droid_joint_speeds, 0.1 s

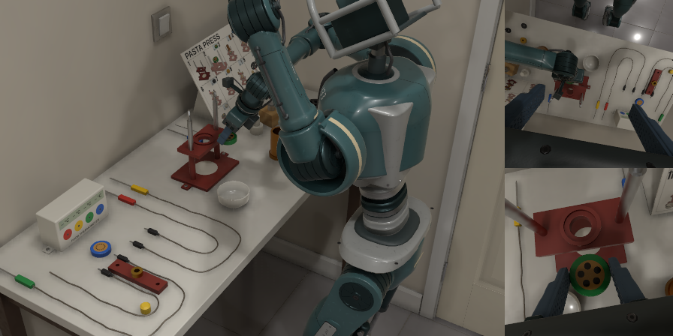R joints 89 30 -100 116 -127 80 89, 467 -67 999, 50 1 -86, 6 -100 2, 51. L joints 154 5 -113 70 -26 102 -122, 352 -6 1386, 0 0 -100, 0 100 0, 110. Torso joints 465. Base. Camera -448 1280 2021, 43 -70 -57, -85 -52 0

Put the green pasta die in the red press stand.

[-0.04, -0.22, 0.06, -0.60, 0.06, -0.12, -0.23, 0.61, 0.00, 0.02, 0.00, 0.04, 0.00, -0.02, 0.00, 0.00, 0.006, 0.000, 0.000, 0.00]
